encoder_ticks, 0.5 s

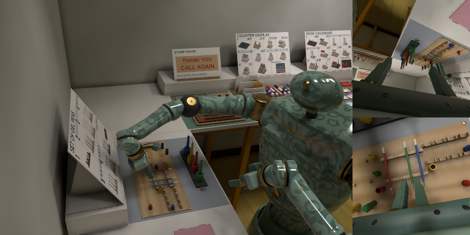R joints 111 25 -126 41 -91 120 162, 593 -310 57, -41 10 -91, 25 97 0, 15. L joints 91 38 -65 130 115 -76 21, 385 -7 197, -2 -71 -71, 100 -2 0, 80. Torso joints 219. Base. Camera 990 510 901, -45 -72 -53, -87 50 5
3306,2333,609,2514,1016,3410,3893,15,3086,2479,1304,3530,3356,1188,2287,80,219,0,0,2048

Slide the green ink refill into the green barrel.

3251,2321,623,2480,1023,3367,3900,15,3086,2478,1303,3530,3356,1188,2287,80,219,0,0,2048
